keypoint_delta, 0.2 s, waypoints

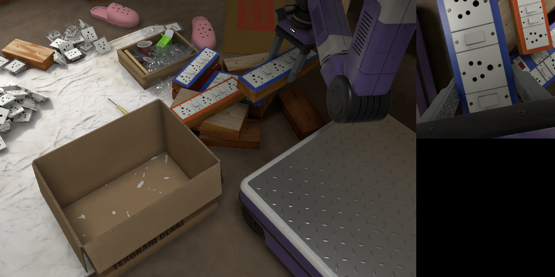R 218 726 869, -23 96 -13, -61 -4 79, 76. Camera 1006, 1 77 64, 100 -1 0

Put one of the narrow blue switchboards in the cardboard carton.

R454491473492500507504500492
